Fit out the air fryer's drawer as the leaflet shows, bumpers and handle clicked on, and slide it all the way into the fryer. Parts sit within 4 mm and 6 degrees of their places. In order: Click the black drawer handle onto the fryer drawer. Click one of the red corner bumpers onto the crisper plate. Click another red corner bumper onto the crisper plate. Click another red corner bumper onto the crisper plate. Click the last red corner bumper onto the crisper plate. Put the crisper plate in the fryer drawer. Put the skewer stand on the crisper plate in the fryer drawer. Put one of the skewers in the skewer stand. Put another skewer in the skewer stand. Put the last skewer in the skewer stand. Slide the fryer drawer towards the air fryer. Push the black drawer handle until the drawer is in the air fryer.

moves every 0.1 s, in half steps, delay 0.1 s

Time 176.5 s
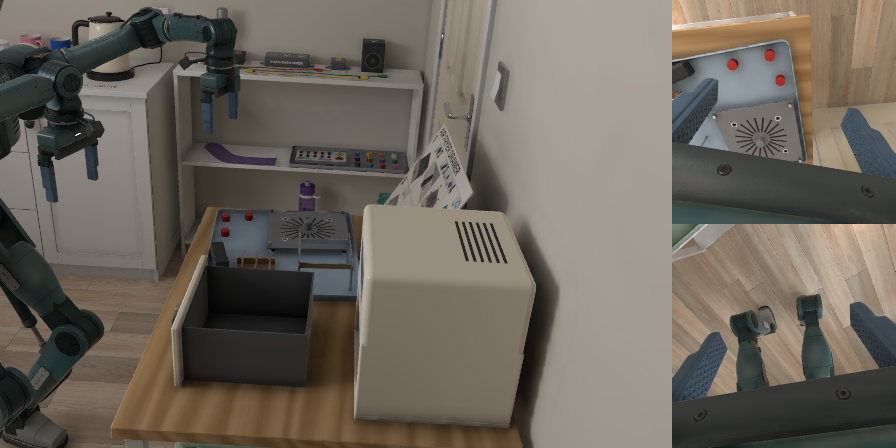C526 R379646574500600499465499406110e333604517 L438640663500600500534500594110e387596717

hold
B503499500
B510496498
B521491496
B532487495
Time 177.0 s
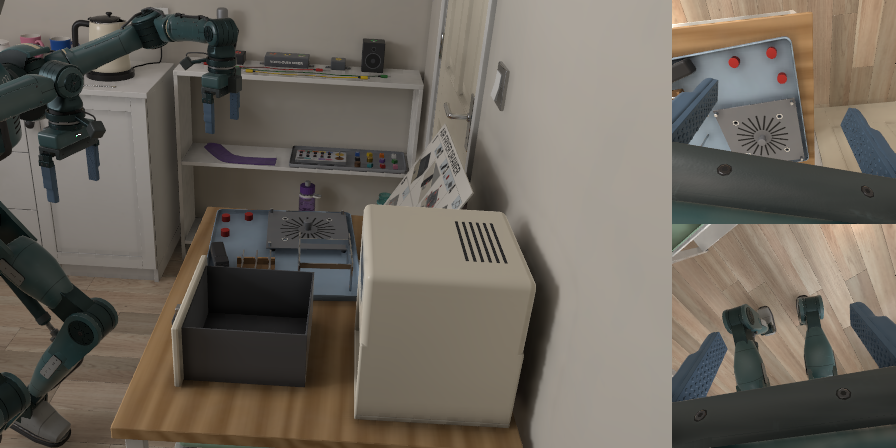C526 R381646573500600499465499406110e335604516 L440640661500600500535500594110e388596716

B541483494
B549480492
B555477491
B559476490
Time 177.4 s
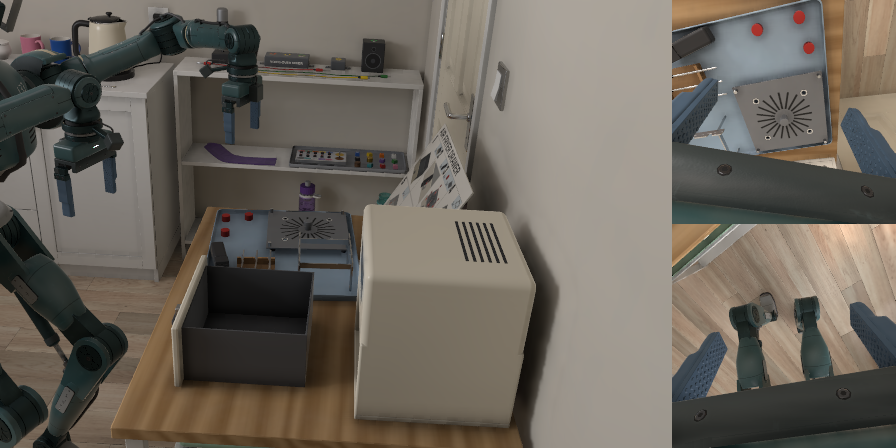C526 R395646557500600499463499407110e345604503 L456640644500600500537500593110e403596702

B561475490
B562474490
B561474490
B558476491
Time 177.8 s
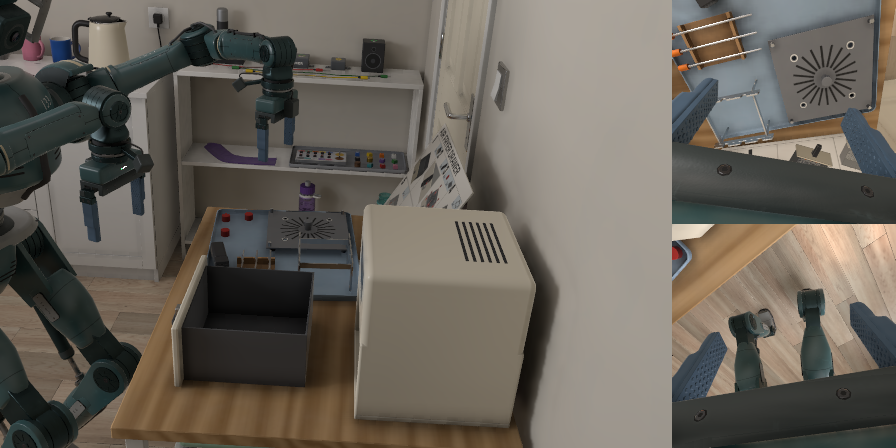C526 R413646534500600499460499408110e362604482 L477640620500600500539500592110e426596679

B553478492
B546481492
B539484493
B530488495
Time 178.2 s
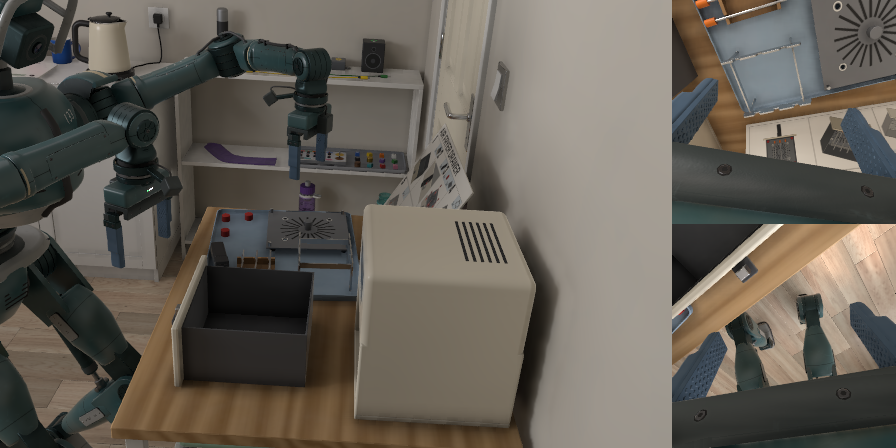C526 R428646515500600499458499409110e377604463 L494640599500600500542500591110e445596659

B519492497
B508497499
hold
hold
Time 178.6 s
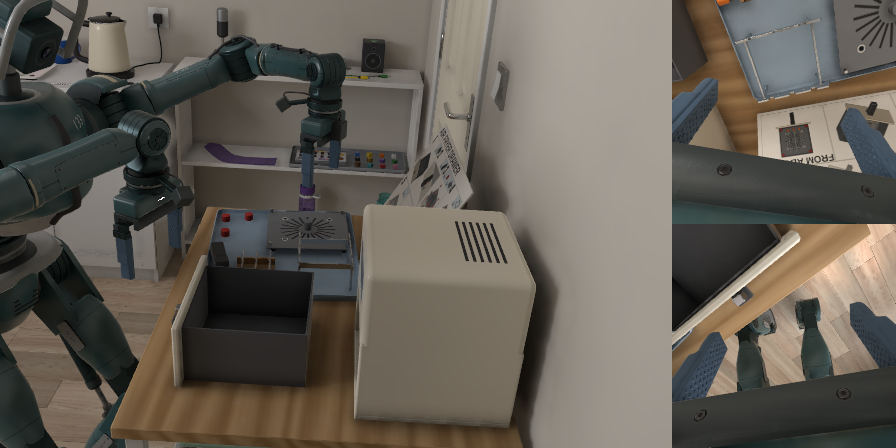C526 R433646509500600499457499410110e382604456 L500640592500600500542500591110e453596650

hold
hold
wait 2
E505504
E525520
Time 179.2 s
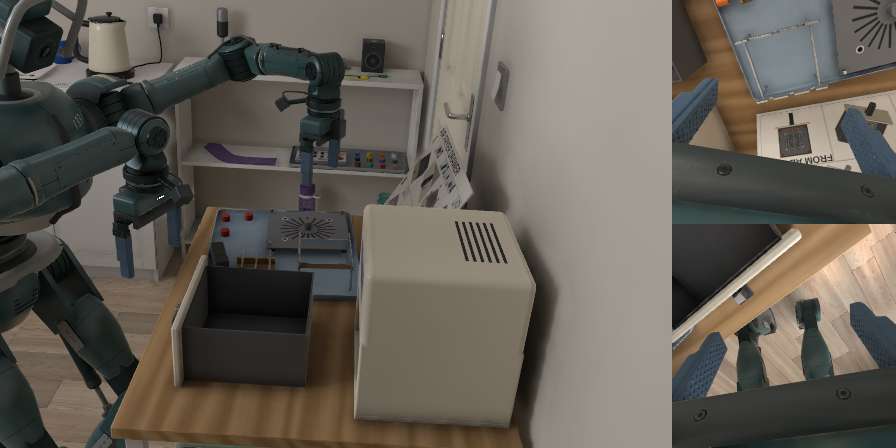C526 R433646509500600499457499410110e382604456 L499640593500600500542500591110e453596651

E551542
E570557
E568555
E547537
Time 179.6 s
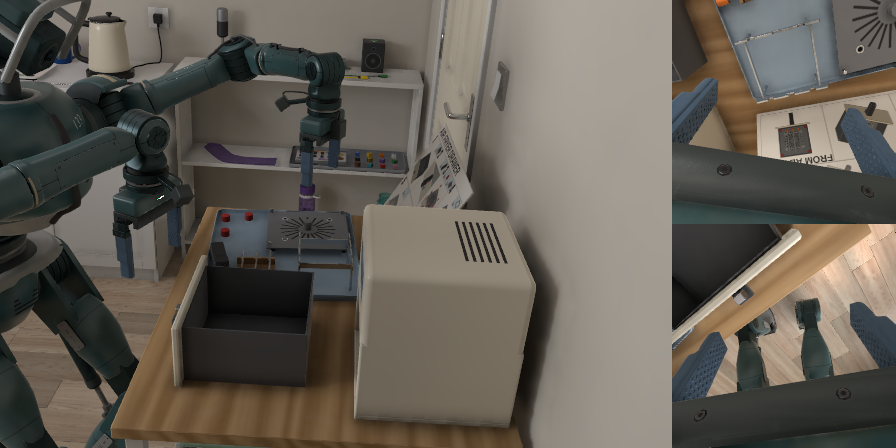C526 R433646509500600499457499410110e382604456 L499640592500600500542500591110e453596651

hold
hold
hold
hold
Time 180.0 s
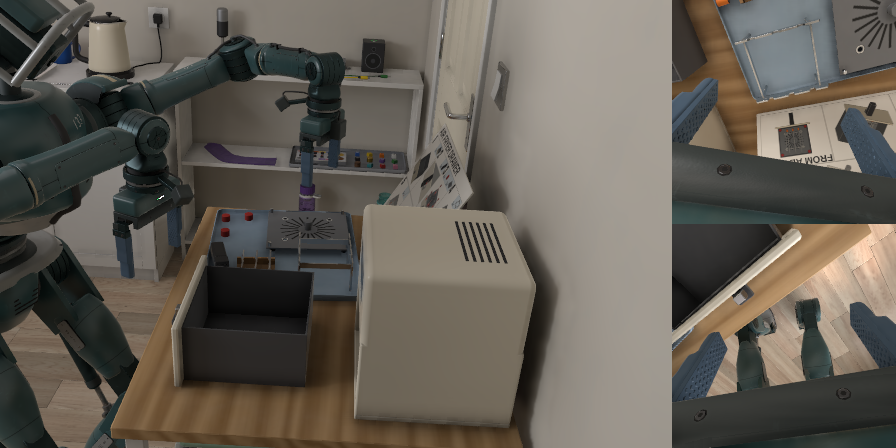C526 R433646509500600499457499410110e382604456 L499640593500600500542500591110e453596651

hold
hold
R496484488516494492500 L476516506500510500460
R490466476532486487500 L452532511500522500460
R485452466544480481500 L428546515500532500460
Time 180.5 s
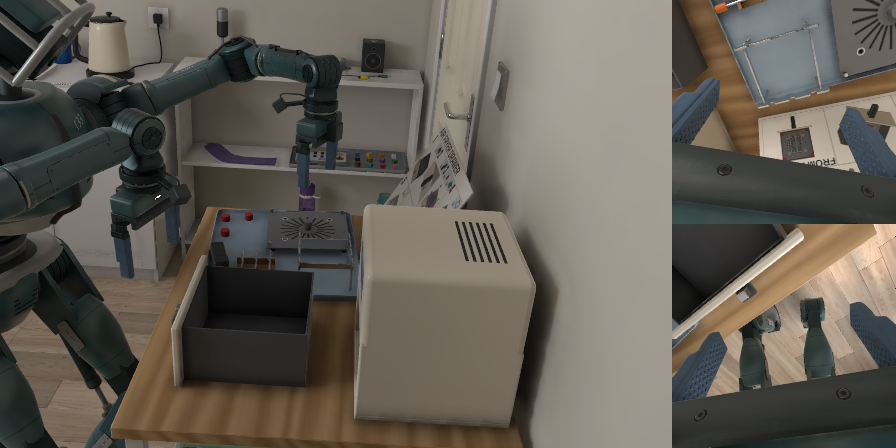C526 R433644508503600507460508409110e380604454 L496642593500600500547500588103e452597652

R485446464550478479500 L414556518500540500460
R483444462554478477500 L410564520500542500460e471530559
R483442462554478477500 L408562520500542500463
R485448466552478479500 L408562520500542500500
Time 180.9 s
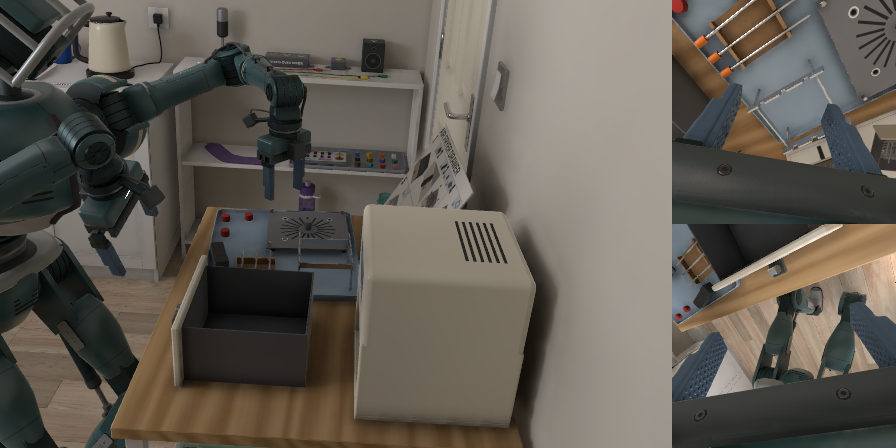C526 R429633500514588545479547414110e362613444 L478655597501600500570500571067e447603664

R487458474546478481500e454528487 L408562520500542502500
R490486480530486487500 L408564520502542502500
R492510484 L410562518502542500500
R496514492 L420556516500540500500e477522526
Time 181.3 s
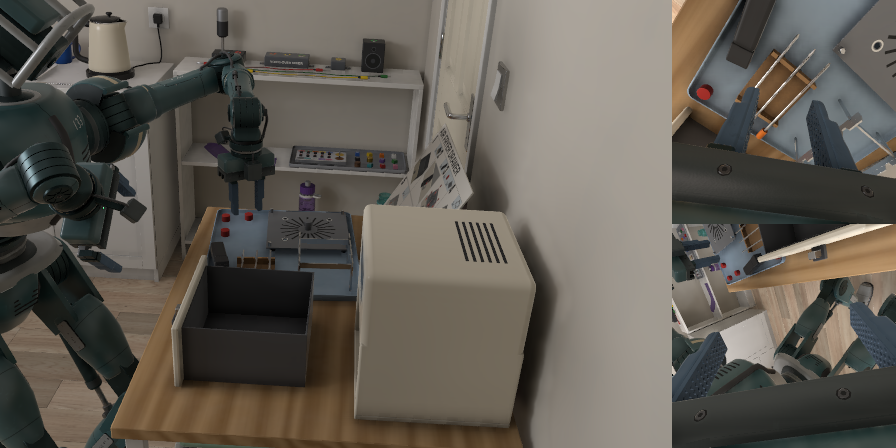C526 R426626494516570569496571429110e352619440 L458668602500600500589499546044e441611674

L434550515500534502500
R500502500 L456548511500520502500
L478544506
L492526502
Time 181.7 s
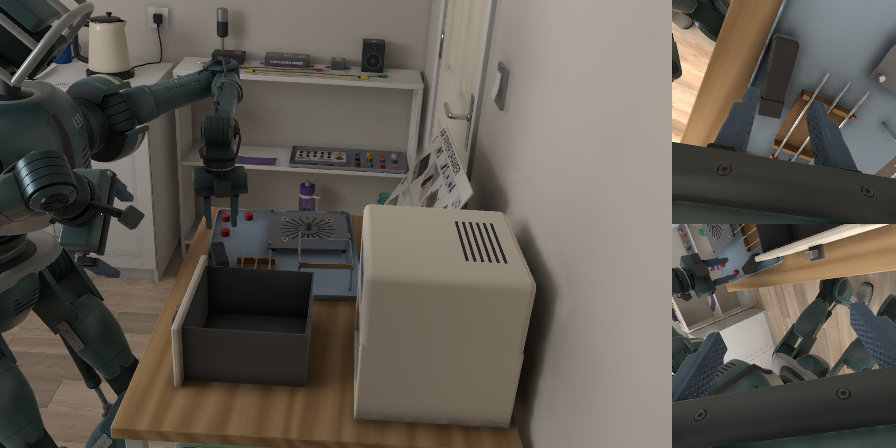C526 R426628494516570569496571429110e350620440 L445679604500600500596500527044e437615679

L498510500500500500500
hold
hold
L506518478
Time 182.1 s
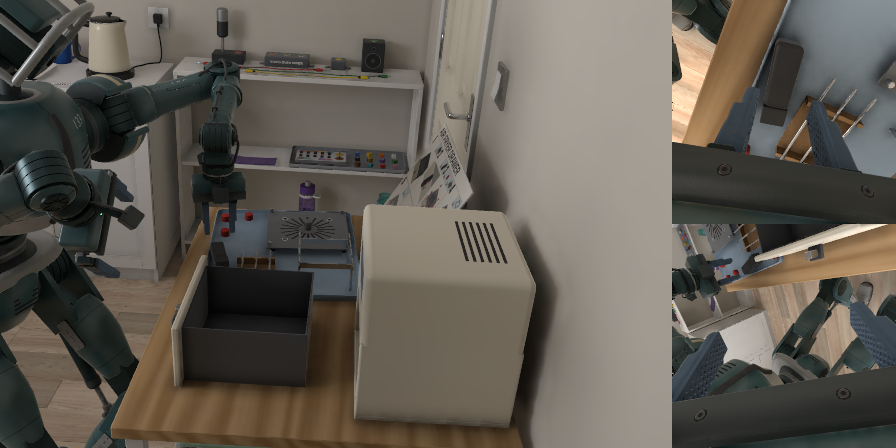C526 R426628494516570569496570429110e350620440 L445681604500600500596500527044e437616679

L511536456
L511548448
L509548452
L507546470
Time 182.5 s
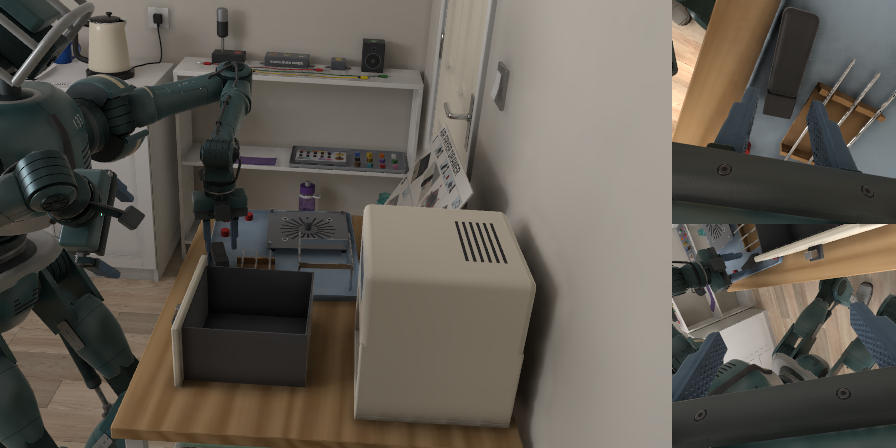C526 R426628494516570569496570429110e350620440 L447689596500600500596500527044e445615670

L504540486e516506478
L500524496e506504492
Le502500496
hold
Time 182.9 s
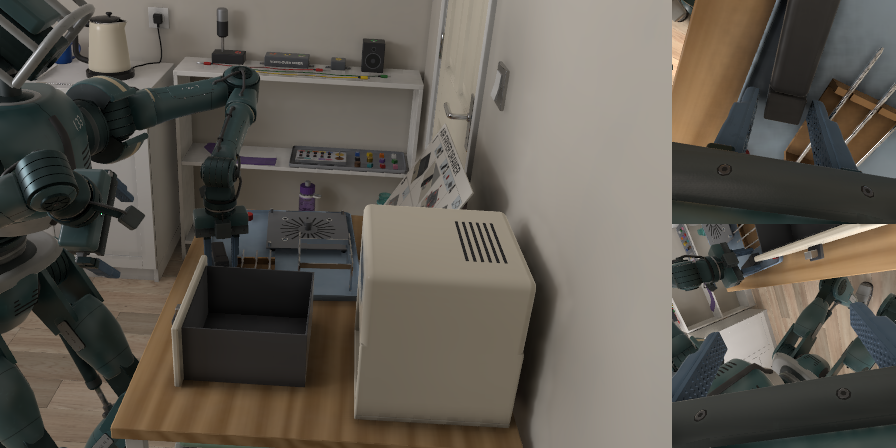C526 R426628494516570569496570429110e350620440 L447696593500600500596500527044e450616664

L500500502500500500460
L500500502500500500460
L500500500500500500461
hold
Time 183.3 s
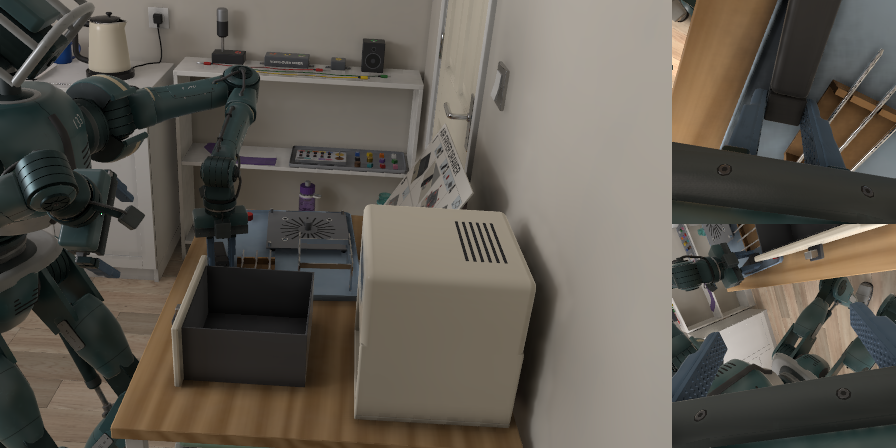C526 R426628494516570569496570429110e350620440 L447696593500600500596500527030e450616664

hold
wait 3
L500472498
L500444494500496500500
L496424482500478500500
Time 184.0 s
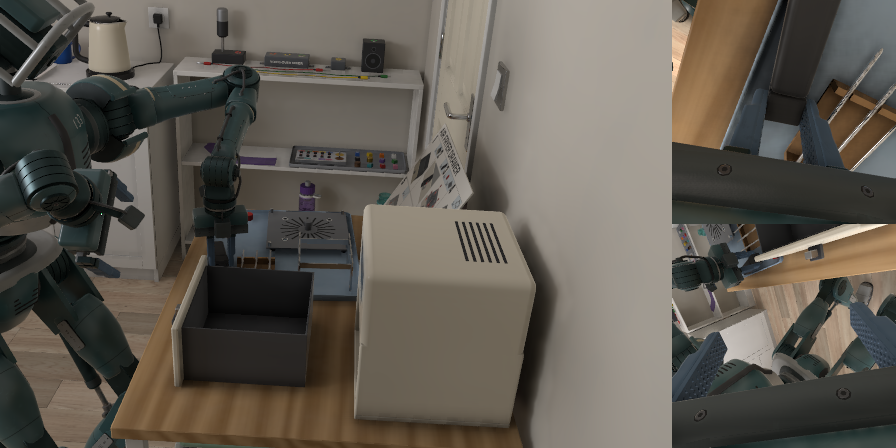C526 R426628494516570569496570429110e350620440 L447694593500600500596500527029e450616665

L493416468500460500500
L491408458500448500500e513452466
L489406450498444500500e511440456
L485420438498444500500
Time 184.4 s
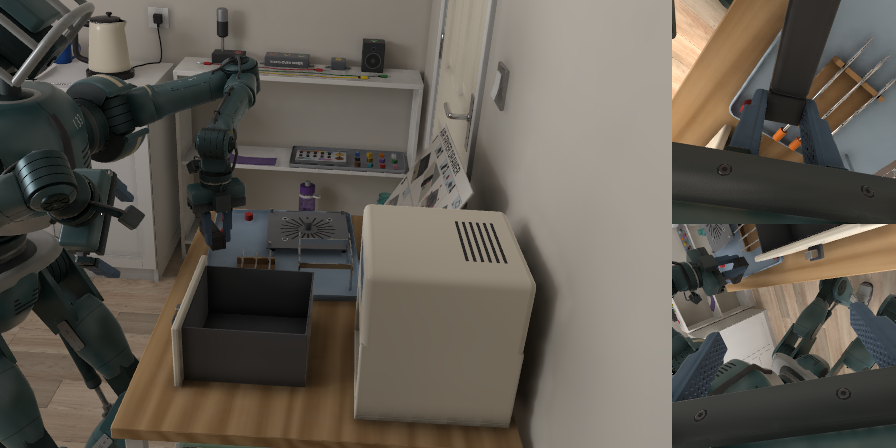C526 R426628494516570569496570429110e350620440 L446676587500600500586500551029e451608661

L483438426500442502500
L480464408500440502500
L478484398498438502500
L476500394498440500500e516468386
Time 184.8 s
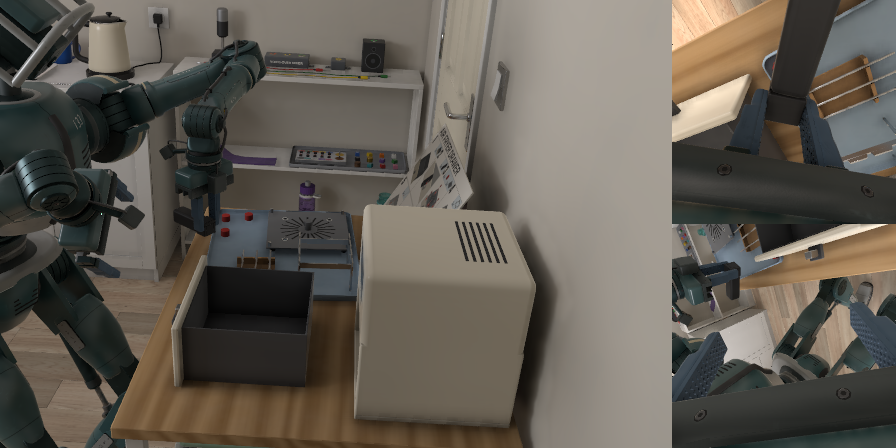C526 R426628494516570569496570429110e350620440 L443663572500600501557499582029e455597645

L478508396498442500500e506474386
L480516404498444500500e500484394
L482524416498448502500
L489532444498468502500
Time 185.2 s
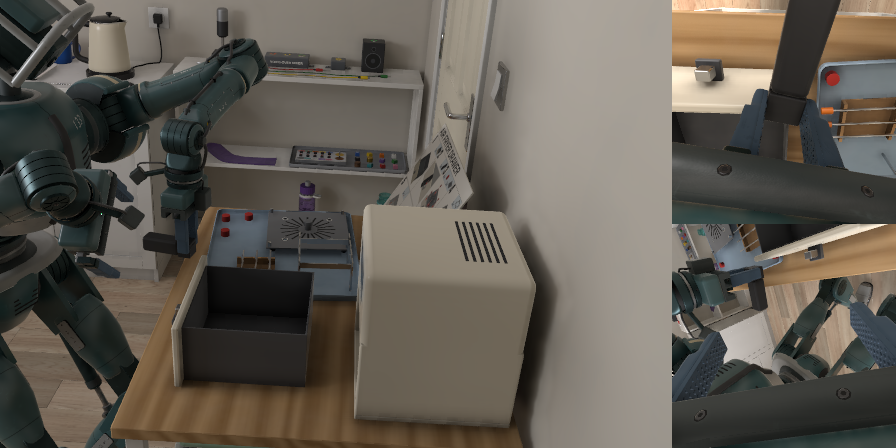C526 R426628494516570569496570429110e350620440 L438664550500600501517499599029e457591620

L495538472
L500526492
L500512498
hold
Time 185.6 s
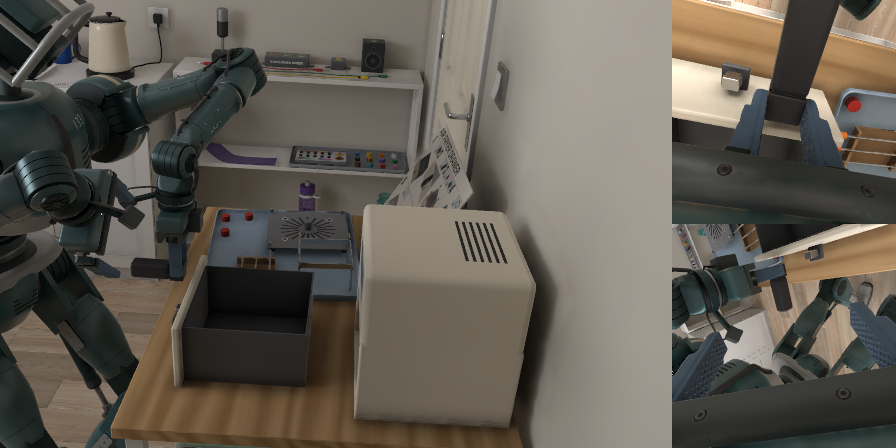C526 R426628494516570569496570429110e350620440 L436670542500600500503500600029e458594611

hold
L506502478
L511508454500498500500
L513512440
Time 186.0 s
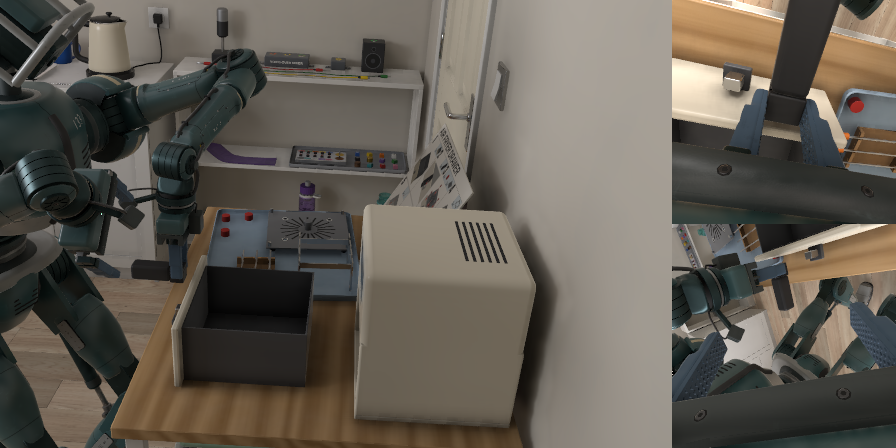C526 R426628494516570569496570429110e350620440 L437671540500600500503500600029e458594609

L513514440
L511520458
L506526480
L502526494e498506488
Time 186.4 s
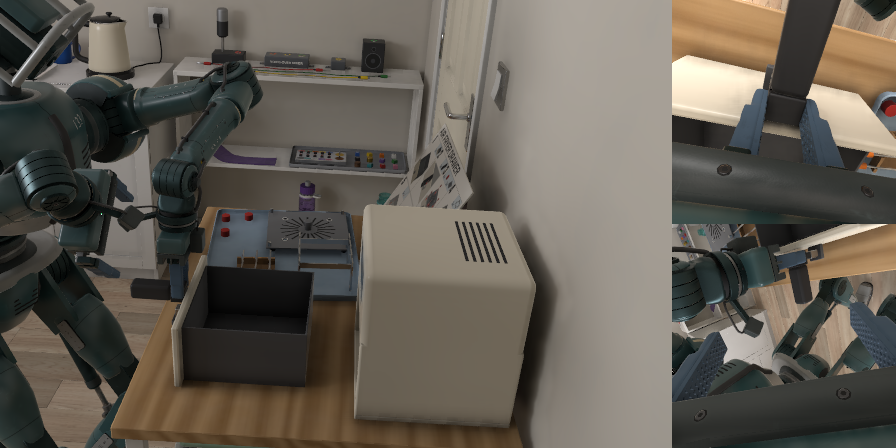C526 R426628494516570569496570429110e350620440 L439674529500600500502500600029e457598599

L500520498e498502492
L500510500
hold
hold
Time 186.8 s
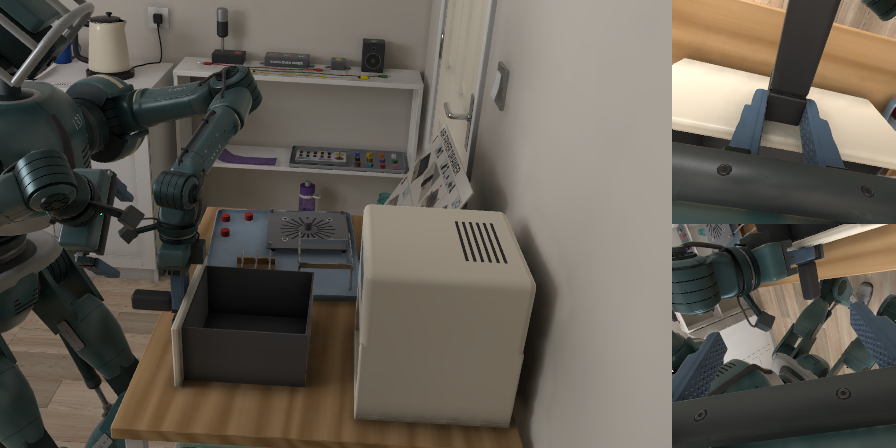C526 R426628494516570569496570429110e350620440 L440678528500600500502500600029e457599597

hold
L500510500
L500518500
L500524500
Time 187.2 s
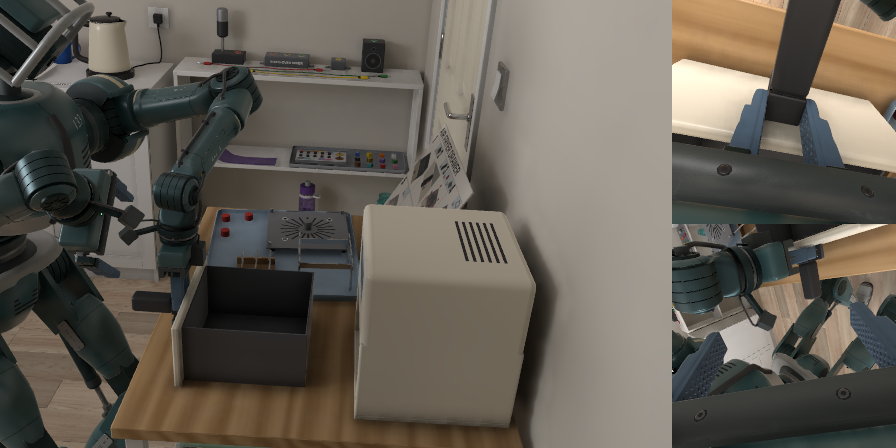C526 R426628494516570569496570429110e350620440 L440680528500600500502500600029e457600597

L500524502
L500524500
L500526500
L500528502
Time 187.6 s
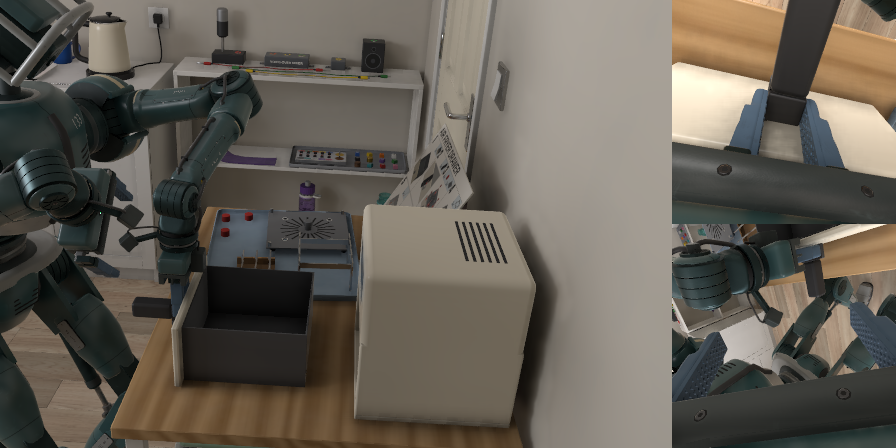C526 R425627494517570569496570429110e350620440 L440682528500600500502500600029e457602596

L500526502
L500512502
L500500502
L500490502
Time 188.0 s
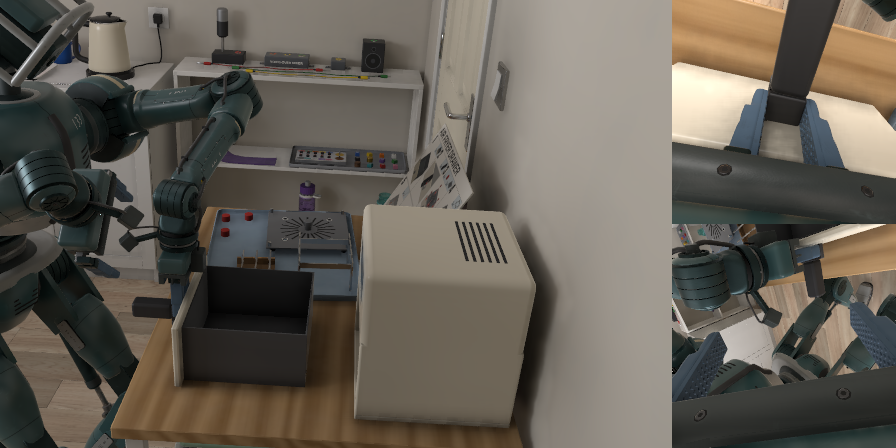C526 R426628494516570569496570429110e350620440 L440682528500600500502500600029e457602597

L500484502
hold
hold
hold
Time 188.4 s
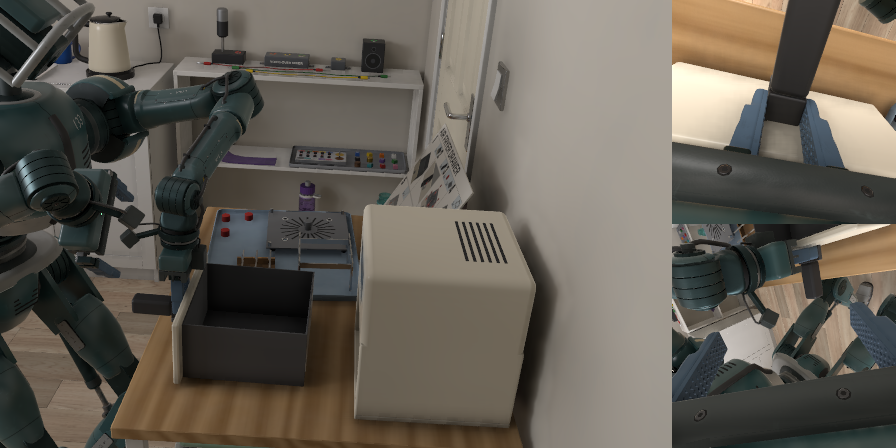C526 R426628494516570569496570429110e350620440 L440681528499600500502500600029e457602597

L500500498
L500506498500500496513
L500506500
hold
L500502502500500500500
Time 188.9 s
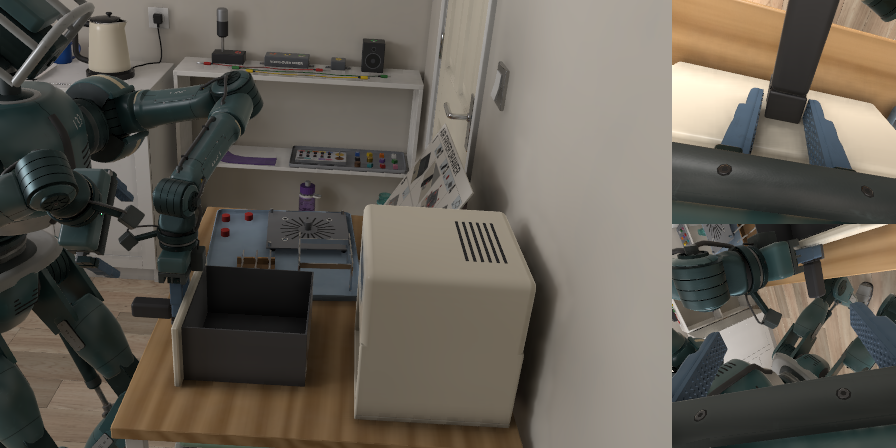C526 R426628494516570569496570429110e350620440 L440682528500600500502500600042e457602597

hold
hold
hold
L494474502
L488446510500500500492e494466516
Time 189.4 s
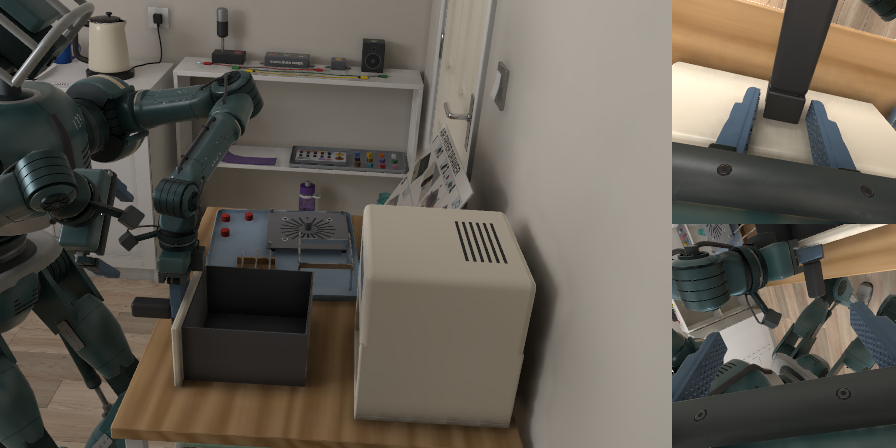C526 R426628494516570569496570429110e350620440 L439681528500600500502500600042e457602597

L489430536500502500500e495454542
L493434566500504500500e501456570
L500452590500504500500
L506474604500506500500
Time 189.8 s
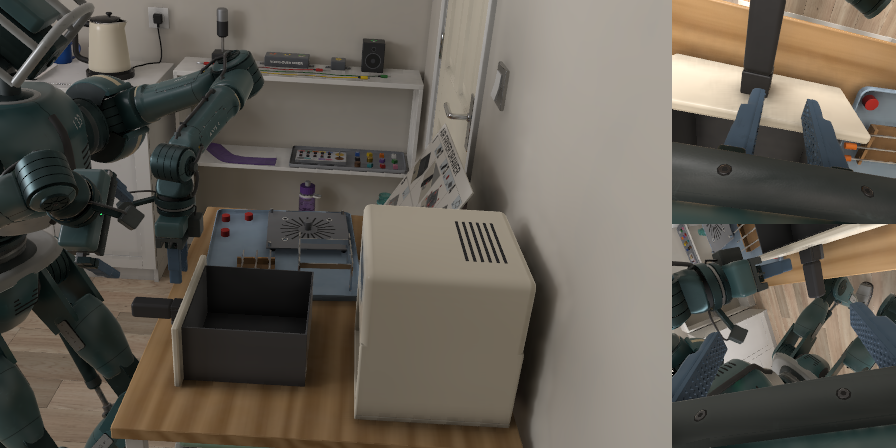C526 R426628494516570569496571429110e350620440 L437668538501600500504500600034e457593605

L508490612502508500500
L510496614502508500500e496502616
L510500612502508500500e488508618
L510502612502508500500e480518622
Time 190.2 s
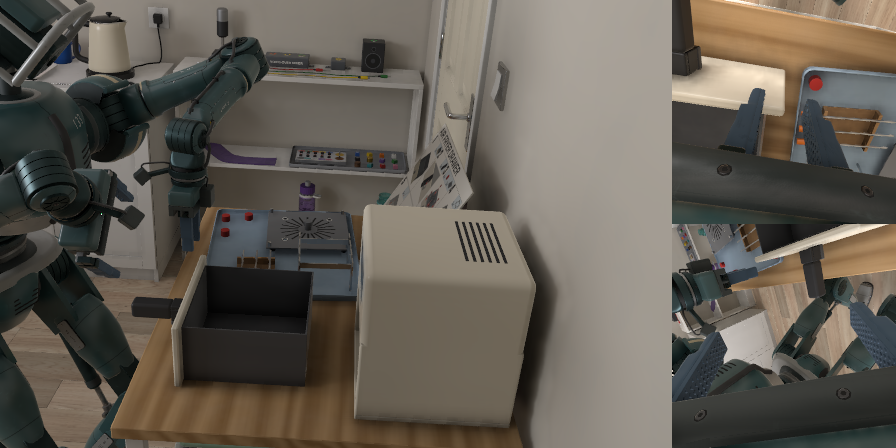C526 R426628494516570569496571429110e350620440 L439665561500600500509500600034e457592629

L510504614502506500500e470528623
L510502614502506500500e458534627
L510500616502506500500e444542627
L510500616502506500500
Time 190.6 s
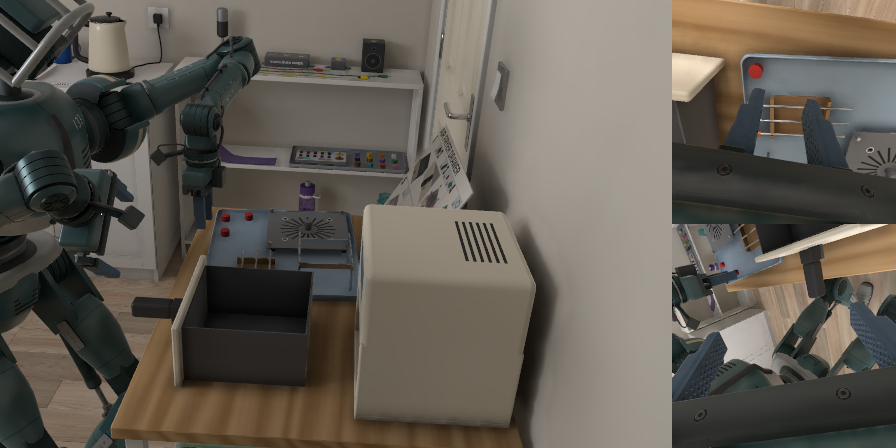C526 R426628494516570569496571429110e350620440 L441665585500600499514500599034e451597656

L510502616502506498500
L508504616504508500500
L508506616504508500500
L508514614502508500500
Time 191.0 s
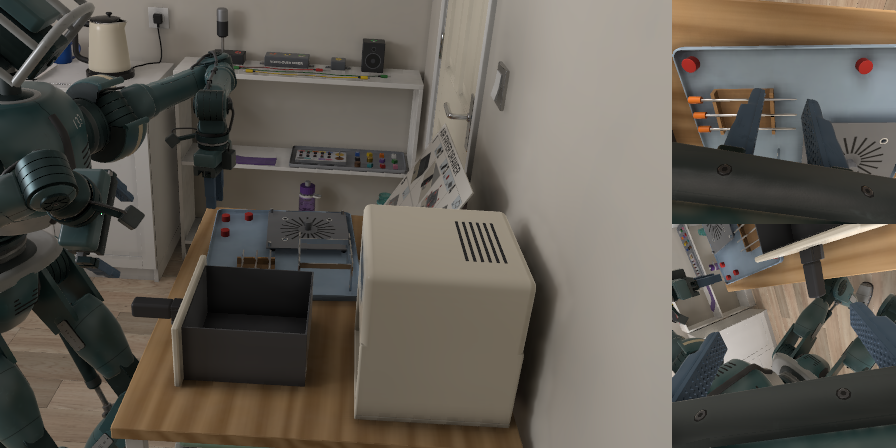C526 R426628494516570569496571429110e350620440 L442665609500600499520501598034e434613681

L506532608502508500500
L504554598504506500500
L504576578504506500500
L505588558504506500500
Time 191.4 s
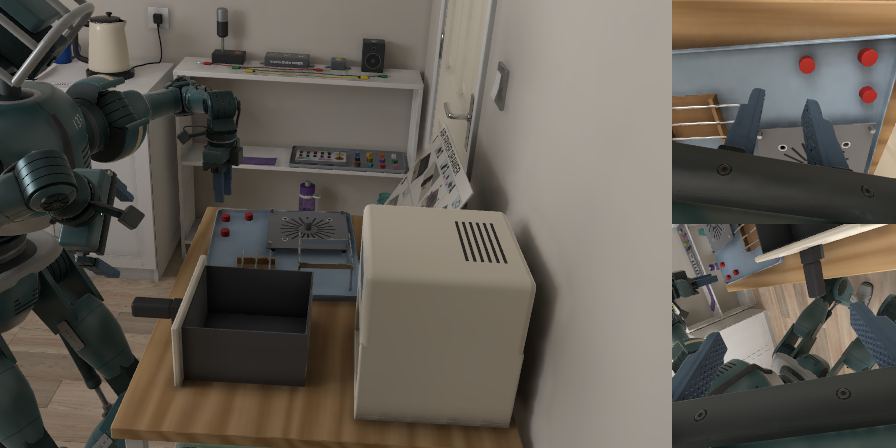C526 R426628494516570569496571429110e350620440 L444673630501600499525501597034e410633694

L503578538
L502556520502502500500e476492506
L500530508e492484504
hold
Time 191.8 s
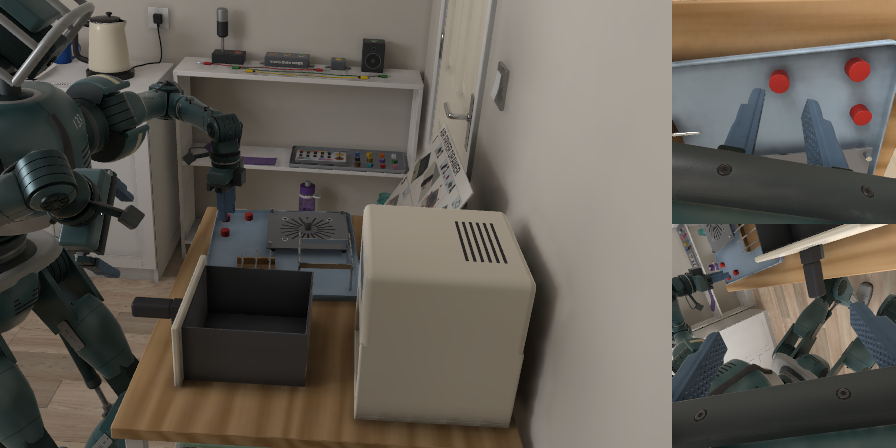C526 R426627494516570569496570429110e350620440 L444688636500600500528500596034e399637696

hold
hold
L498520496
L496540490
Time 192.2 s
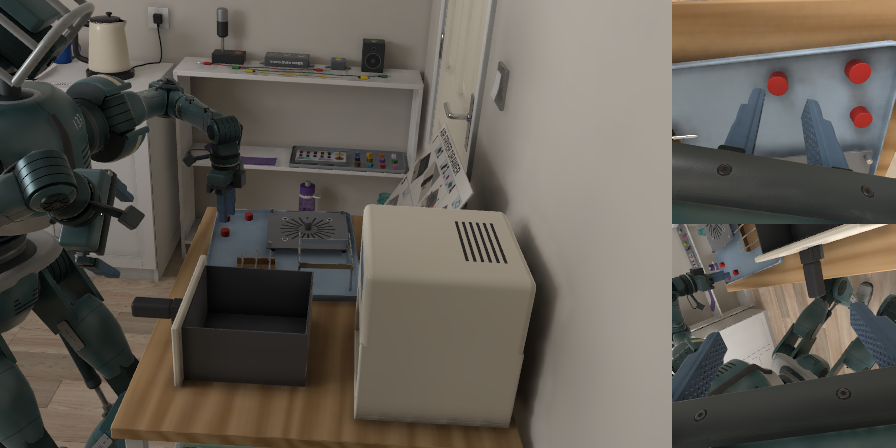C526 R426628494516570569496570429110e350620440 L444689636501600500528500596034e398635696

L498546492
L500538496e516480498
L500522500500500500500
L498508500
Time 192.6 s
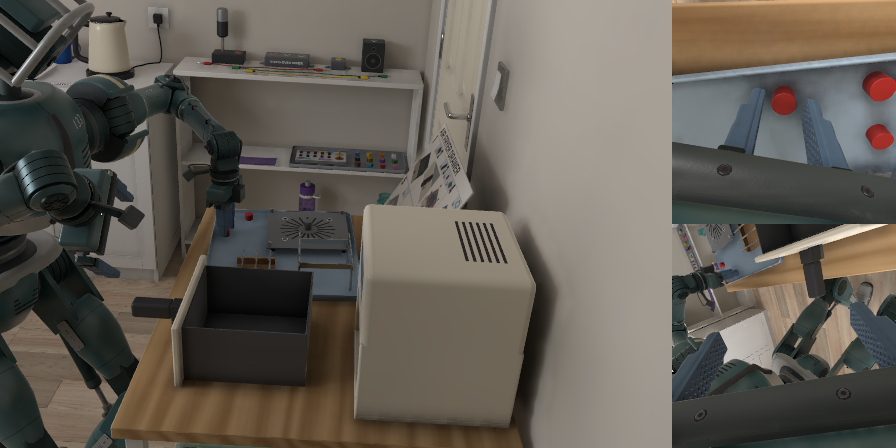C526 R426628494516570569496570429110e350620440 L444698635500600500528500596034e401632696

hold
L500500500500500500466
hold
hold
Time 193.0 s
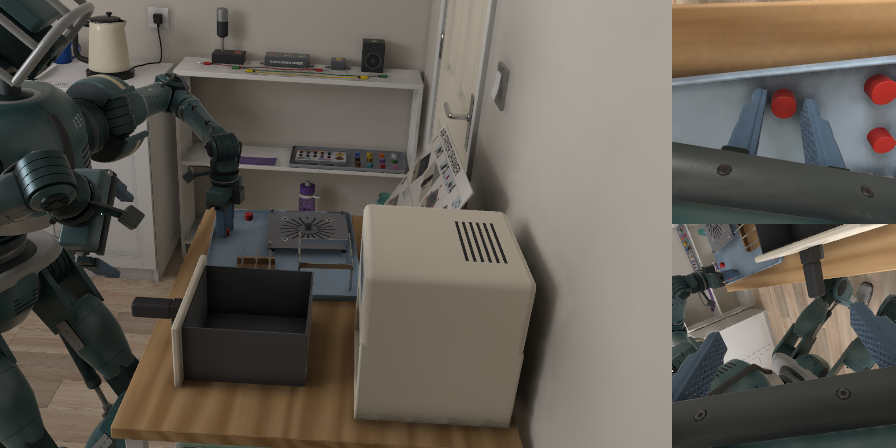C526 R426628494516570569496570429110e350620440 L444698635500600500528500596027e401632696

hold
hold
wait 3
L504476496
L514456490500502500500
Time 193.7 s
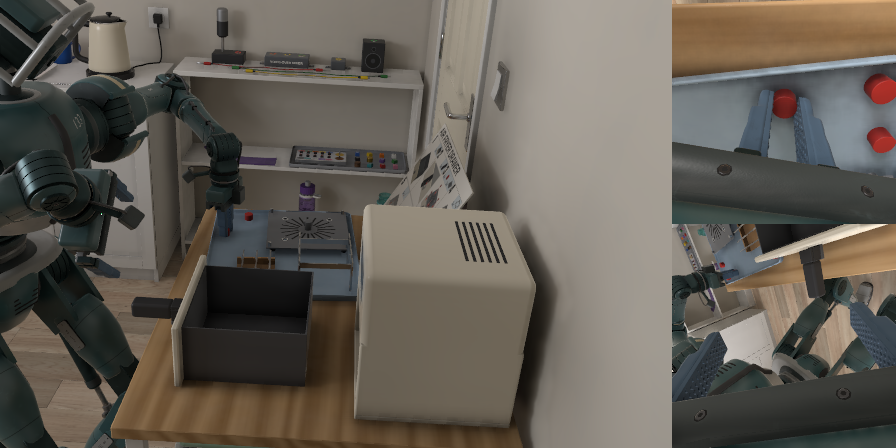C526 R426628494516570569496570429110e350620440 L444698635500600500528500596020e401632696

L534462479500516500500
L557478467500532502500
L575484455500542502500
L583486450500546500500
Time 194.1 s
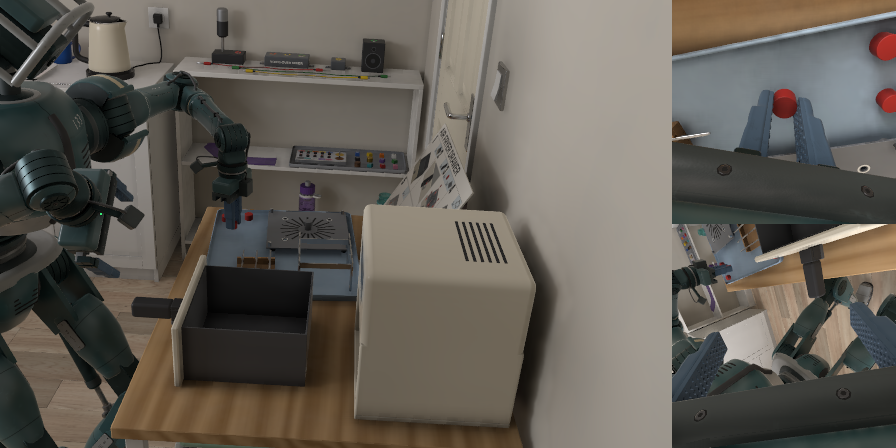C526 R426628494516570569496570429110e350620440 L451691631500600500539500592020e411629694

L585486450500546498500
L579490454498542500500
L557500467498530500500
L532512483500516498500
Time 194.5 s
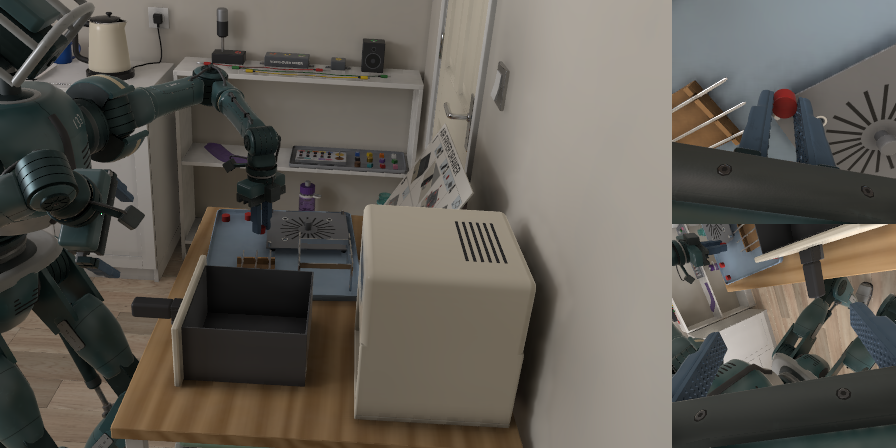C526 R426628494516570569496570429110e350620440 L468688620500600500566500575020e430622685

L512512494500506498500e510492490
L502504498500502500500
hold
hold
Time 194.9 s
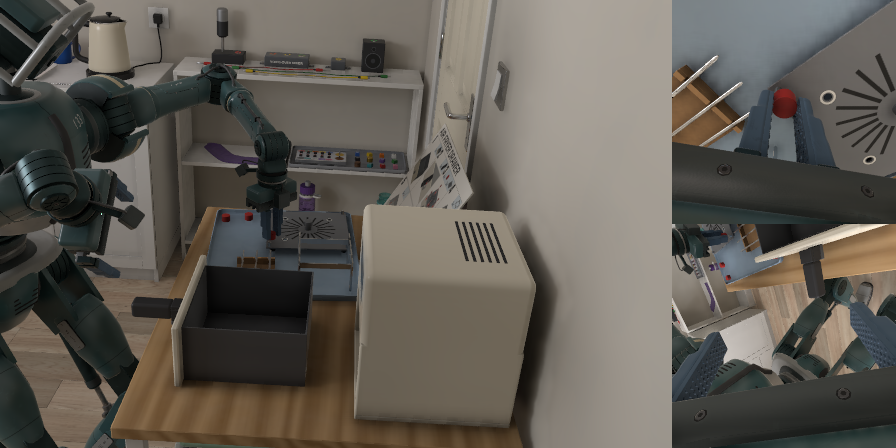C526 R426628494516570569496570429110e350620440 L472690618500600500572500569020e434620682

hold
hold
hold
L500500502
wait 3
L498508494
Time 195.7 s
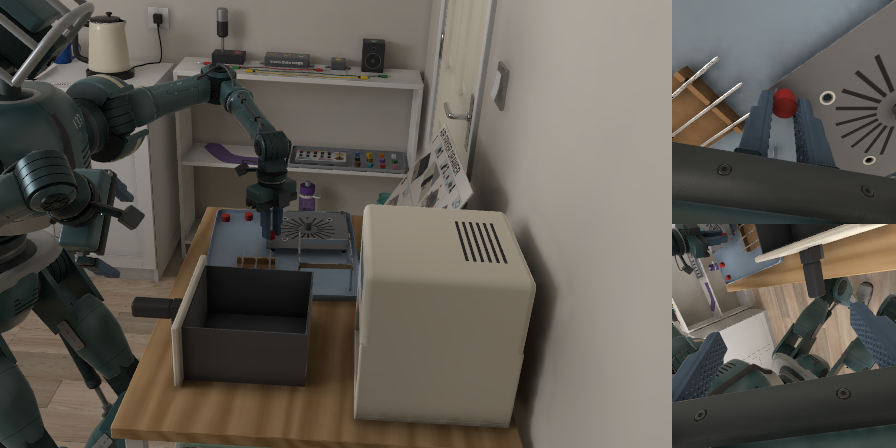C526 R426628494516570569496570429110e350620440 L472690618500600500572500569020e434620682

L494516492
L496518494
L498516498
L500512500
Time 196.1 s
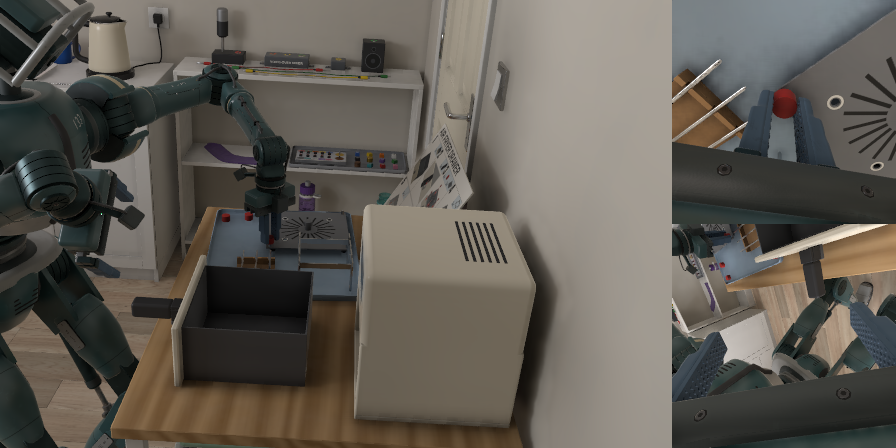C526 R426628494516570569496570429110e350620440 L472693617500600500572500569020e435620681

L500504500
hold
hold
L500508500
L500518500
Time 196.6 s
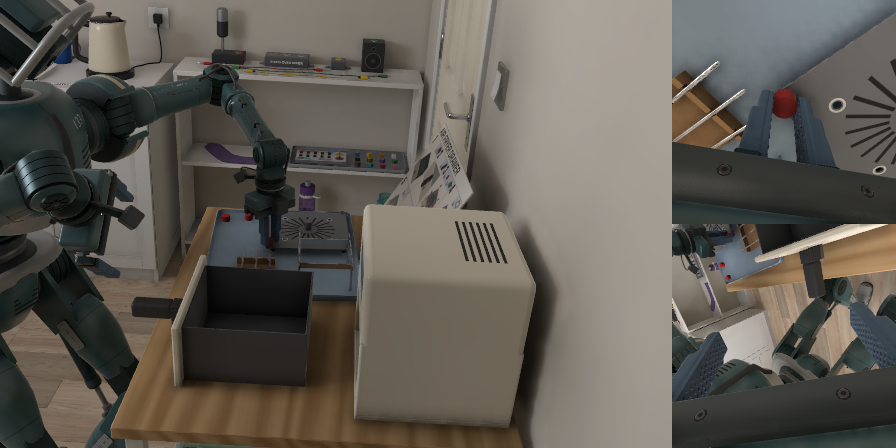C526 R426628494516570569496570429110e350620440 L472694617500600500572500569020e436620681

L500522500
L500528500
L500530502
L500524502
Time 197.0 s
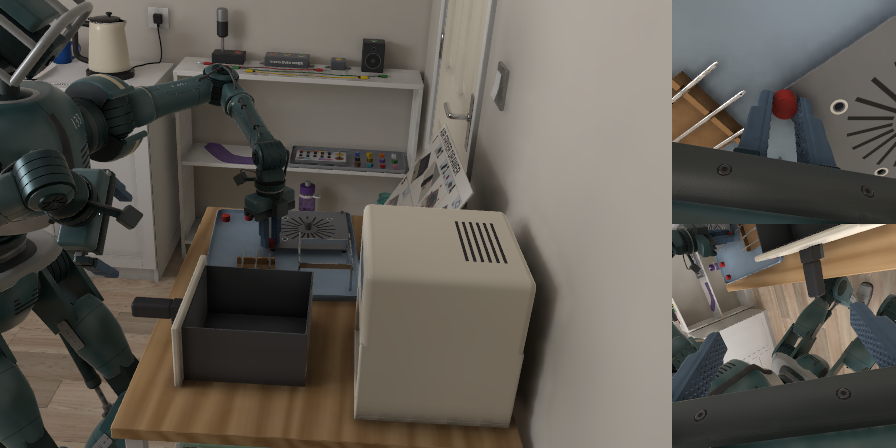C526 R425628494517570569496571429110e350620440 L472695617501600500572499569021e436620680

L498510502
L498498502
L498492502
L500488500
